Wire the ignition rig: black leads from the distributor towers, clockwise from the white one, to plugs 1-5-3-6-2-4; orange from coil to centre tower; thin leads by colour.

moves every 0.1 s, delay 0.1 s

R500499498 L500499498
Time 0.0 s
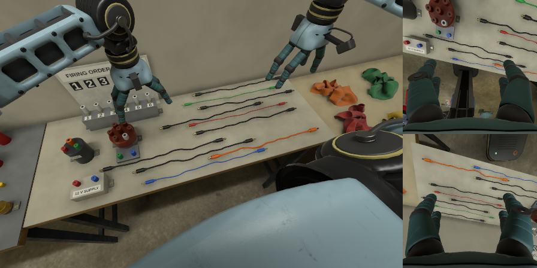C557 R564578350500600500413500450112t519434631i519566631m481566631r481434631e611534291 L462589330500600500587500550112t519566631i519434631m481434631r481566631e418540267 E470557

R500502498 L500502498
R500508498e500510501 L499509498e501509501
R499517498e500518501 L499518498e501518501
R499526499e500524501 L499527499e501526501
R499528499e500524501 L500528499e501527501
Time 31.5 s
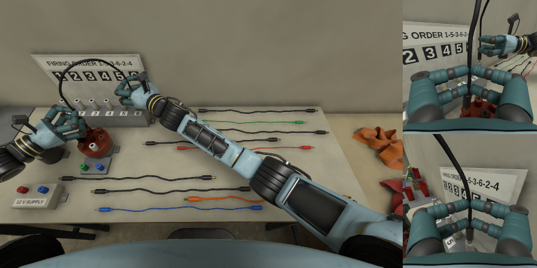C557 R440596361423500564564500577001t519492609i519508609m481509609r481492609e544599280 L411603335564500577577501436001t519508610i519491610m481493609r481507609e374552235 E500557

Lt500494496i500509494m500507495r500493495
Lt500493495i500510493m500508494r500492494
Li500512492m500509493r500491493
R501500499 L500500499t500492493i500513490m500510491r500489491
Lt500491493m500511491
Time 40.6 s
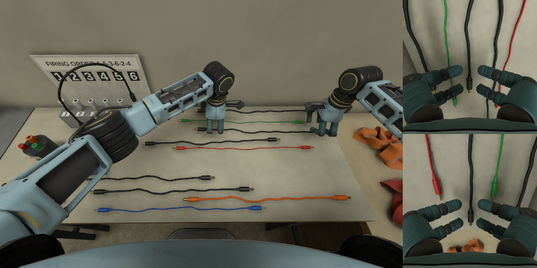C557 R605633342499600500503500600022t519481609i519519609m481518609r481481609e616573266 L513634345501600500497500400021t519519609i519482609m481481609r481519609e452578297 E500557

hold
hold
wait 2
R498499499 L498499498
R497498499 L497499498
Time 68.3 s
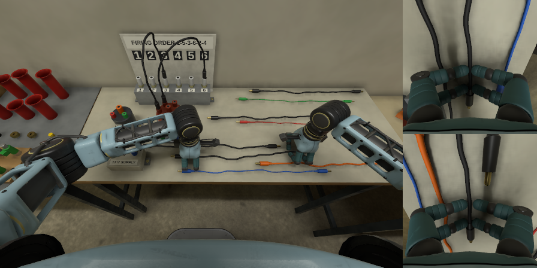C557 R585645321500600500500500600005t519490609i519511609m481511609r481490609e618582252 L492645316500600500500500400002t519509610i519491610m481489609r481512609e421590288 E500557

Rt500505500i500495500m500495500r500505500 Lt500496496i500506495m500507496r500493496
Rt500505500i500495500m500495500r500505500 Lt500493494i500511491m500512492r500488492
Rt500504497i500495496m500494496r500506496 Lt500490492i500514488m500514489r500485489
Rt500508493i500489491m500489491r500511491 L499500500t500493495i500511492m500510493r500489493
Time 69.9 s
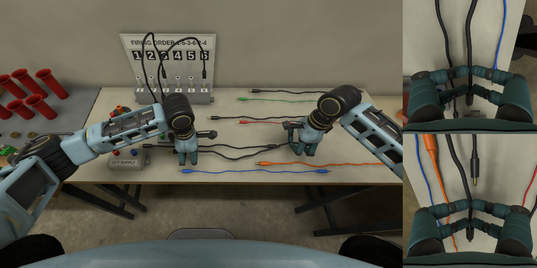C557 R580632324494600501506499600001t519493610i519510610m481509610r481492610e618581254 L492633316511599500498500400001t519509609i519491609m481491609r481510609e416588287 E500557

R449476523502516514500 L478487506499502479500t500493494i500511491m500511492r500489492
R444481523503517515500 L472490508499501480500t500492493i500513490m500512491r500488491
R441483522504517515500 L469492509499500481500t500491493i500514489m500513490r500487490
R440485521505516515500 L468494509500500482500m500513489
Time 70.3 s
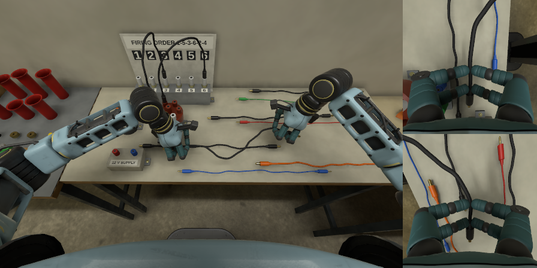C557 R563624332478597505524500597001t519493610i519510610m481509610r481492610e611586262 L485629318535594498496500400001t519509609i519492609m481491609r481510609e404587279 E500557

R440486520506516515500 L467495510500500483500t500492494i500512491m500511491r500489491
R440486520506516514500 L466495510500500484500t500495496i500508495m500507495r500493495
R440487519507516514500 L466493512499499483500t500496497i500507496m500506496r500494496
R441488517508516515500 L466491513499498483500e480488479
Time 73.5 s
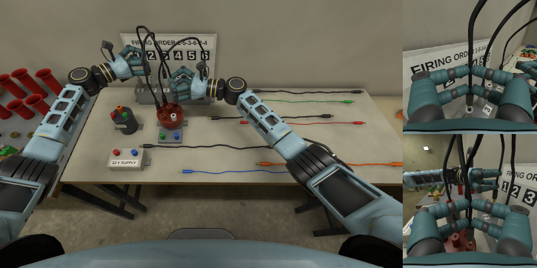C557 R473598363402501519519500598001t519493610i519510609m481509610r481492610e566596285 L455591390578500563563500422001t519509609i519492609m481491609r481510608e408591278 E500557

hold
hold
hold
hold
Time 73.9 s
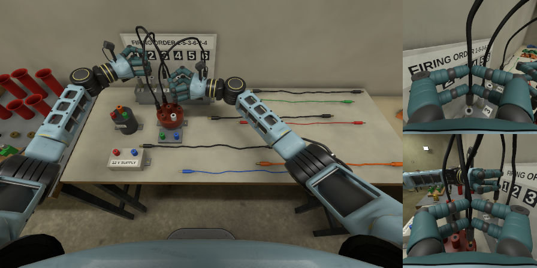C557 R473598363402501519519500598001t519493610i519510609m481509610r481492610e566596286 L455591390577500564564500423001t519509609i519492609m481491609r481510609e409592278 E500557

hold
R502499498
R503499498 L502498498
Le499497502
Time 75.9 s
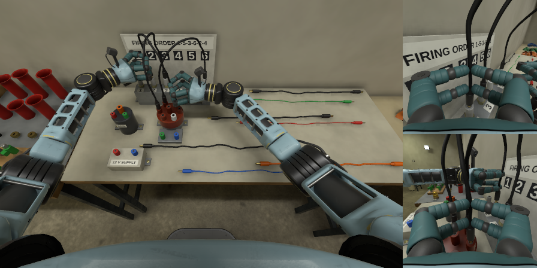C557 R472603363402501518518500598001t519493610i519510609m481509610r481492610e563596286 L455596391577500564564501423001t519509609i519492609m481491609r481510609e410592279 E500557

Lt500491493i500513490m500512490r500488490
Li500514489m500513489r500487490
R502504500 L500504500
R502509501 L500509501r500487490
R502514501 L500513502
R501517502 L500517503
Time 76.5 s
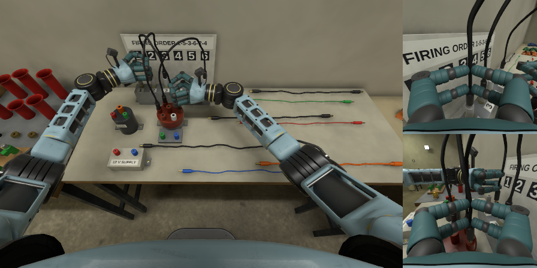C557 R472604363402500518518499598001t519493610i519510609m481509610r481492610e562596286 L455597391577500564564501423001t519509609i519492609m481492609r481510608e410593280 E500557

R501516502 L500517503
R501518503 L501519502
R501518504 L500519503
hold
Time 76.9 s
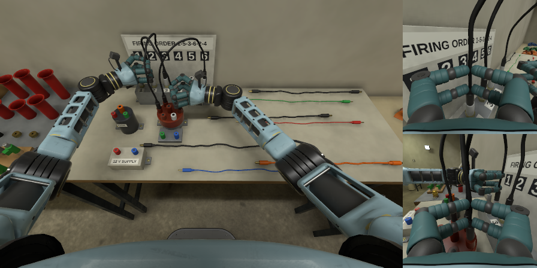C557 R472607365402500518518499598001t519493610i519510609m481509610r481492610e559596289 L455600393577499564564501423001t519509609i519492609m481492609r481510608e413593283 E500557

hold
hold
R501509503 L500510502
R501505502 L500506501
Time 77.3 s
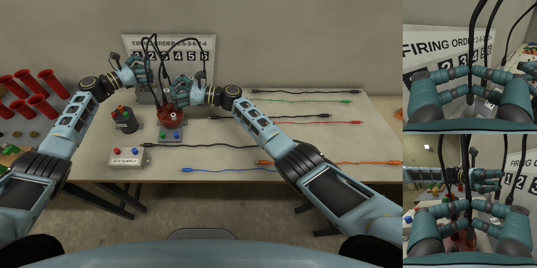C557 R472607365402500518518499598001t519493610i519510609m481509610r481492610e559596289 L455600393577500564564502423001t519509609i519492609m481492609r481510608e413593284 E500557

R501501501 L501503501
R500498499499500501500 L501500500
R500497499 L501498499500500499500
R500497498500499501500 L501497499
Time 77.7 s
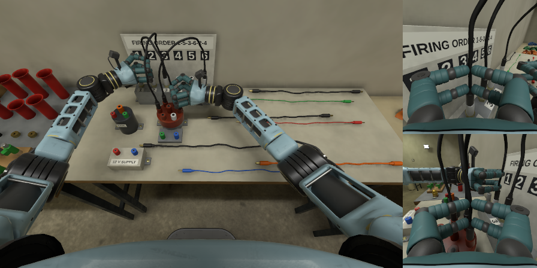C557 R472606364402501518518500598001t519493610i519510609m481509610r481492610e561596286 L455599392577501564564501423001t519509609i519492609m481492609r481510608e412593281 E500557

hold
hold
L501498498
hold
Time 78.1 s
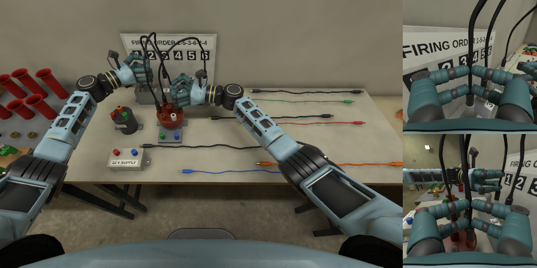C557 R472605363402500517517500598001t519493610i519510609m481509610r481492610e562597285 L455599391577500564564500423001t519509609i519492609m481492609r481509608e411593279 E500557

hold
Rt500510492i500485488
Rt500505494i500490491m500490491r500509491 Lt500495495i500508492m500508493r500492493
Rt500496498i500500497m500501497r500499497 Lt500503498i500498497m500498498r500501498
Rt500490499i500508499m500509499r500491499 Lt500509500i500491500m500491501r500508501
Rt500489501i500510501m500510500r500489500 Lt500510501i500489501m500490501r500509501
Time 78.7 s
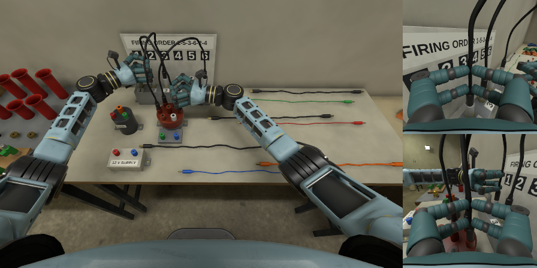C557 R472605362402500517517500598002t519491609i519509608m481509609r481491609e562597285 L455599390577500564564500423002t519509608i519492608m481491608r481510608e411593278 E500557

Rt500491501i500510501m500510500r500489500 Lm500491501r500509501
Rt500497501i500505501m500504501r500495501 Lm500496501r500504501
Ri500501500m500501500r500499500 Li500499500m500499500r500501500
R502499499t500501500 L500500498
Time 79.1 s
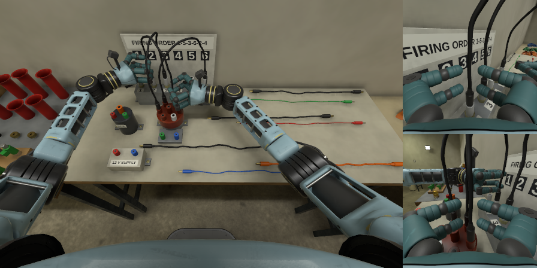C557 R472605363401500517517500599022t519480609i519519609m481519609r481480609e562597285 L455599390577500564564500423021t519519609i519481609m481481609r481519609e411593279 E500557

R507499498 L497499495t500499500
R514499496 L492499491500500501500
R528500494500499497500e525500497 L485500485498502503500
R539501492499498494500 L480500481495504507500
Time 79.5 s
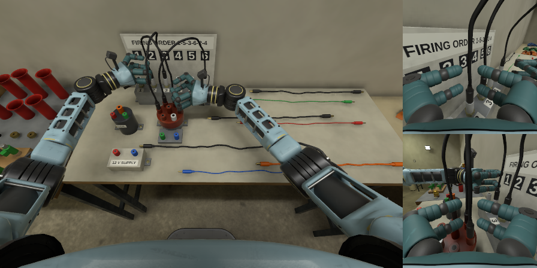C557 R475605362401500517517500599021t519481609i519519609m481519609r481481609e563597284 L454599389577500564564501423021t519518609i519481609m481481609r481519609e410594277 E500557

R546502491498497489500 L481500481492507511500
R547503490498496486500 L486500483489509515500
R545505488498495484500 L493501483488510517500e478473504
R545508486498495483500 L498503480488510518500e480473504
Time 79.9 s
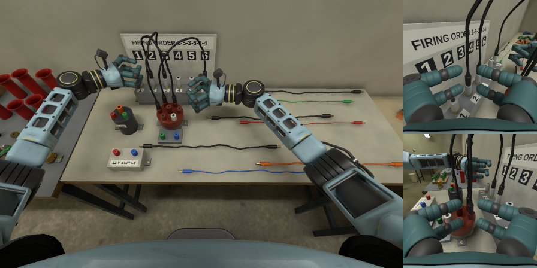C557 R490606359402514514514500599021t519481609i519519609m481519609r481481609e577596283 L448599383581516556557501418021t519518609i519481609m481481609r481519609e402589275 E500557

R545511481498495481500 L503505474488510519500
R547512476498495480500 L507507467489510519500
R550515470498495479500 L512509459490510519500
R551517468498496478500e542479484 L516511453490511519500
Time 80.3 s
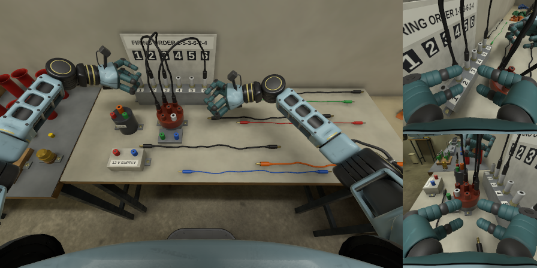C557 R505611353407535509509499600021t519481609i519519609m481519609r481481609e591591280 L449602374580541543547501412021t519518609i519481609m481481609r481519609e395581274 E500557

R550519468498496477500e539477484 L517513449491511520500
R548519472498497477500 L517515446491511520500
R546519476498497476500 L517518443492511520500
R543518480498497476500 L518520441492511520500
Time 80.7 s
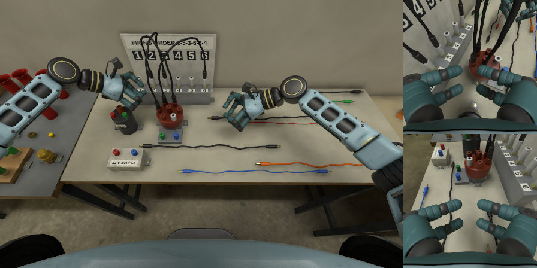C557 R522618343419558505505500600021t519481609i519519609m481519609r481481609e605584275 L454607357572563529536501407021t519518609i519481609m481481609r481519609e388576269 E500557

R539517482499497476500 L521521442493511521500
R536517484499497476500 L526520446493511521500
R533515484499498476500 L534518453494511521500
R531513485499498476500 L543515461495511521500
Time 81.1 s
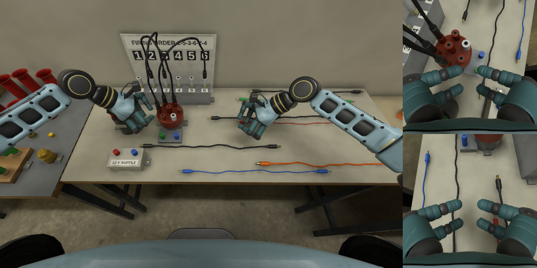C557 R536624337438579502502500600021t519481609i519519609m481519609r481481609e611578272 L461615337557581515524501403021t519518609i519481609m481481609r481519609e385573266 E500557

R528511485499498476500 L551512469496511521500
R526510484499498475500 L558510476496510521500e546511549
R524509485500499475500 L560511483497510522500
R521509486500499476500 L557515487498510522500
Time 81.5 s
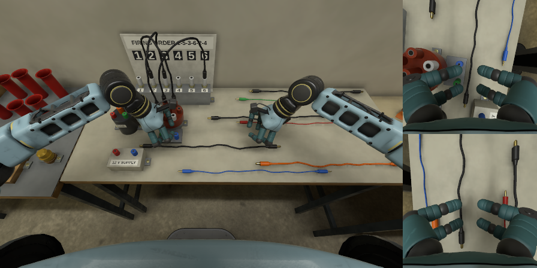C557 R546629331463593500500501600021t519481609i519519609m481519609r481481609e613574271 L478620327536593504512500401021t519518609i519481609m481481609r481519609e394576277 E500557

R517508489500499478500 L548522493499509521500
R512507492500500480500 L537528498500508519500
R509506493500500482500 L524528503500506516500
R507505493500500486500 L514523505500504513500
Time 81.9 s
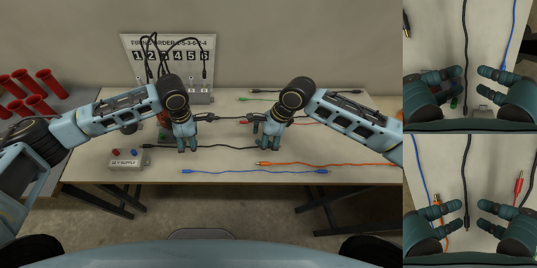C557 R552632328488599500500500600021t519481609i519519609m481519609r481481609e612573272 L493628325512599500501500400021t519518609i519481609m481481609r481519609e415579292 E500557

R506504494500500490500 L507514505500502509500
R505503494500501494500 L503507503501501506500
L501502501
hold
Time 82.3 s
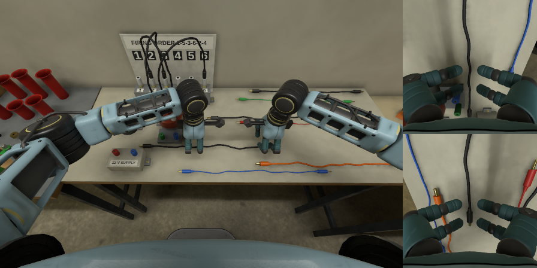C557 R555634326499600500501500600021t519481609i519519609m481519609r481481609e611573274 L496633326500600500499500400021t519518609i519481609m481481609r481519609e425579295 E500557

L499500499500500500500
R499499499
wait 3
R498499499
L498500500
hold
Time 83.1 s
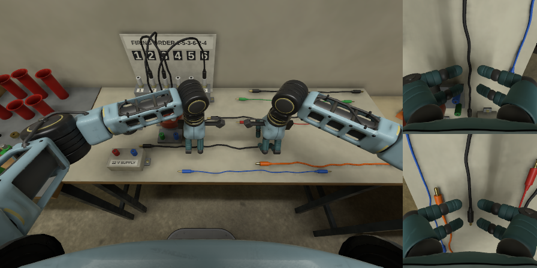C557 R555634326500600500501500600021t519481609i519519609m481519609r481481609e611573274 L496634327500600500499500400021t519518609i519481609m481481609r481519609e426579295 E500557

hold
hold
R499505499500499500500t500504500i500496500m500496500r500504500
R500510499t500503498i500496498m500496498r500504498
R500518499500498499500t500503500i500497500m500497500r500503500
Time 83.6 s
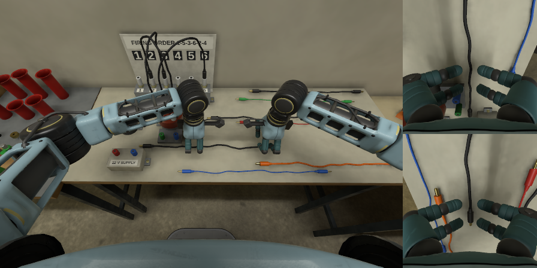C557 R555634326500600500501500600020t519482609i519518609m481518609r481482609e611573274 L495634327500600500499500400021t519518609i519481609m481481609r481519609e425579295 E500557

R501522499t500503499i500495498m500495498r500505498
R500523499t500500501i500500501m500500501r500500501
R500519499m500500501r500500501
R500513499
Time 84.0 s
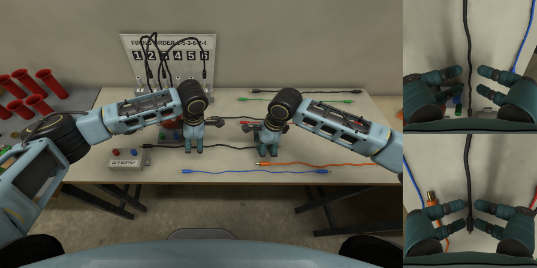C557 R555641326500600499499501600012t519486608i519514608m481514608r481486608e610576274 L495634327500600500499500400021t519518609i519481609m481481609r481519609e425579295 E500557

R499508499e499500501
R499504499
hold
R499500499
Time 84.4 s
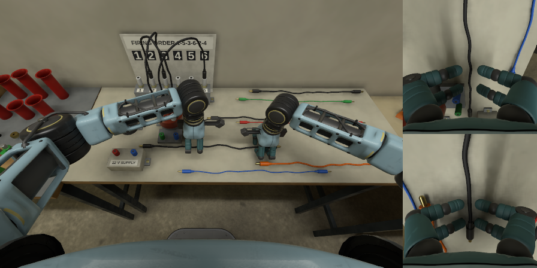C557 R555645326500600500499500600014t519485609i519515609m481515609r481485609e609577274 L495634327500600500499500400021t519518609i519481609m481481609r481519609e425579295 E500557

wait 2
Rt500505500i500495500m500495500r500505500
hold
Rt500505500i500495500m500495500r500505500
R500500499t500505500i500495500m500495500r500505500
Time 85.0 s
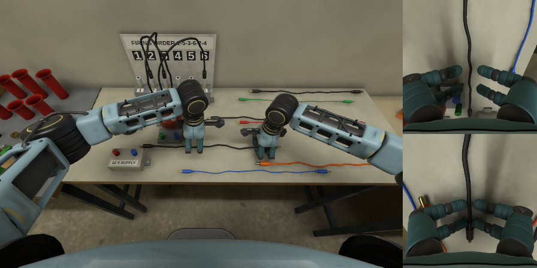C557 R555645326500600500499500600006t519489609i519511609m481511609r481489609e610577274 L495634327500600500499500400021t519518609i519481609m481481609r481519609e425579295 E500557

Rt500505500i500495500m500501500r500499500
Rt500505500i500495500m500501500r500499500
Rt500501499i500499499m500499499r500501499
Rt500504497i500494496m500493496r500507496
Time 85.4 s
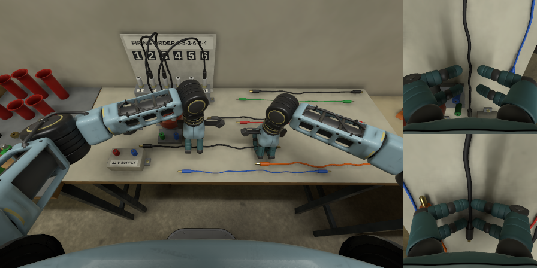C557 R555645326500600500499500600001t519492610i519509610m481512610r481489610e610576274 L495634327500600500499500400021t519518609i519481609m481481609r481519609e426579296 E500557

Rt500507494i500489491m500488492r500512492
Rt500510492i500485488m500485489r500515489
hold
hold
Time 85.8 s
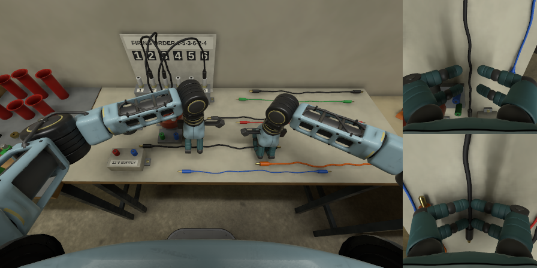C557 R555645326500600500499500600001t519492609i519509609m481509609r481491609e610576274 L495634327500600500499500400021t519518609i519481609m481481609r481519609e426579295 E500557

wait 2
R503497499
R508494499
R518491499
R529489499t500508493i500488490m500488491r500512491 L499498498
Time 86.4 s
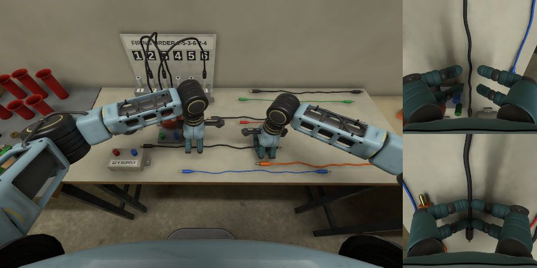C557 R556644326500600500499500600001t519492609i519509609m481509609r481491609e610576273 L495634327500600500499500400021t519518609i519481609m481481609r481519609e425579295 E500557

R540491499
R547493499t500508494
R551497499
R550498499
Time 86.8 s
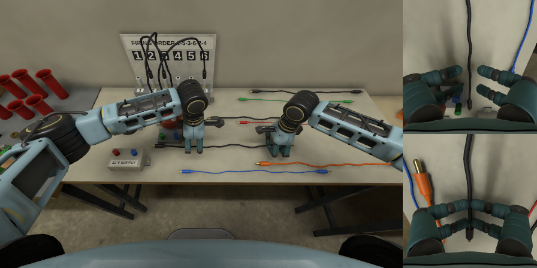C557 R569641326500600500499500600001t519492609i519509609m481509609r481491609e616572268 L495634327500600500499500400021t519518609i519481609m481481609r481519609e425579295 E500557

R544499498
R536499498i500488491
R526499499
R517499499
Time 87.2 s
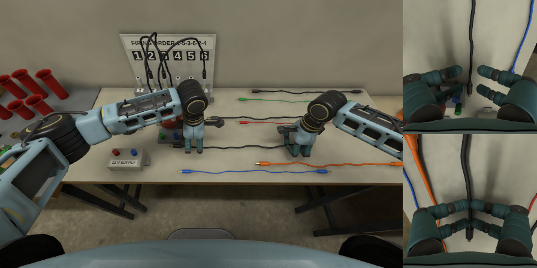C557 R584641326500600500499500600001t519492609i519509609m481509609r481491609e621567261 L495634327500600500499500400021t519518609i519481609m481481609r481519609e425579295 E500557

hold
R503499499
hold
hold
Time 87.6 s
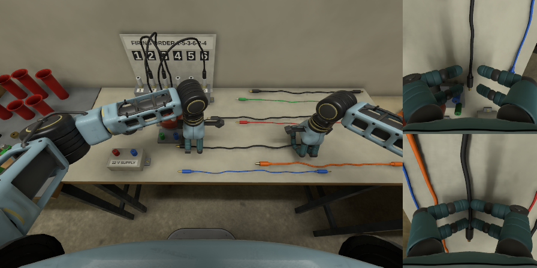C557 R589641326500600500499500600001t519492609i519509609m481509609r481491609e622566259 L495634327500600500499500400021t519518609i519481609m481481609r481519609e425579295 E500557

hold
L500504499t500499500i500502500m500501500r500498500
L501510499t500497499i500504498m500504498r500496498
L501518499501499500500t500497500i500503500m500503500r500497500
L501523499t500496498i500505497m500506497r500495497
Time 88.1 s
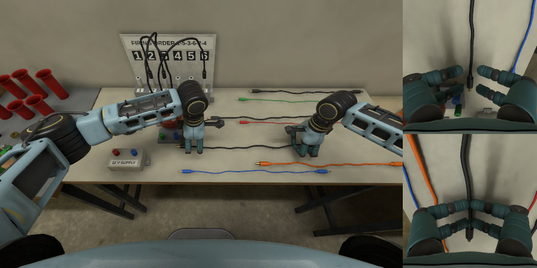C557 R589641326500600500499500600001t519492609i519509609m481509609r481491609e622566259 L495635327500600500499500400018t519517609i519483609m481482609r481517609e425580295 E500557

L500523499t500500501i500500501m500500501r500500501
L500519499t500500501i500500501m500500501r500500501
L499514499
L499509498
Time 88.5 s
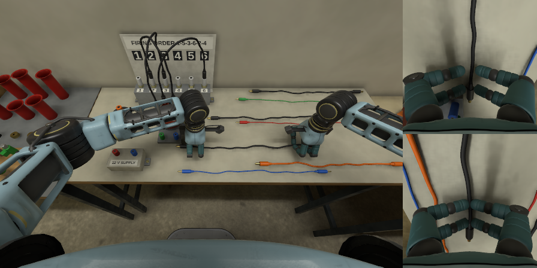C557 R589641326500600500499500600000t519492609i519509609m481509609r481491609e622566259 L496642327500600500500500400014t519515609i519485608m481485609r481515608e427582294 E500557

L499505499
hold
hold
Lt500495500i500505500m500505500r500495500
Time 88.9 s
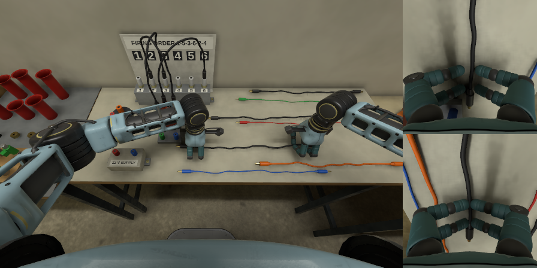C557 R589641326500600500499500600000t519492609i519509609m481509609r481491609e622566260 L496645327500600501500501400014t519515609i519485609m481485609r481515609e427583294 E500557

hold
Lt500495500i500505500m500505500r500495500
Lt500495500i500505500m500505500r500495500
Lt500495500i500505500m500505500r500495500
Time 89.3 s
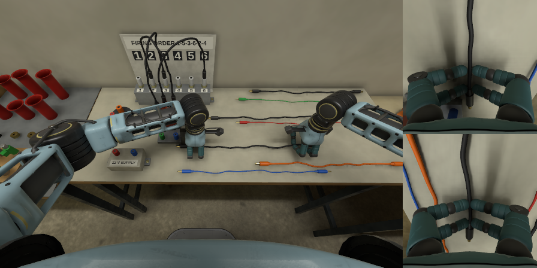C557 R589641326500600500499500600000t519492609i519509609m481509609r481491609e622566260 L496645327500600501500501400005t519510609i519489609m481489609r481511609e427583294 E500557

Lt500495500i500505500m500505500r500495500
Lt500500499i500500499m500501499r500497499
Lt500495496i500507495m500507495r500494495
Lt500492493i500512490m500512490r500488490
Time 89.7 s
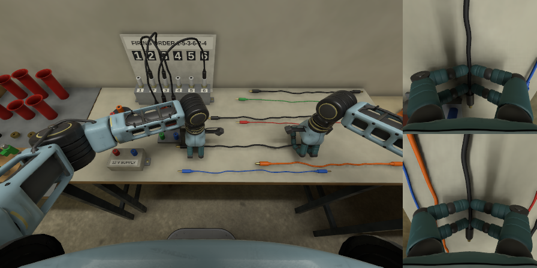C557 R589641326500600500499500600000t519492609i519509609m481509609r481491609e622567260 L496645327500600501499501400002t519508611i519490610m481491611r481509611e427583294 E500557

Lt500489491i500516487m500516487r500485487
Li500515488r500485488
Lt500490492m500515488
hold
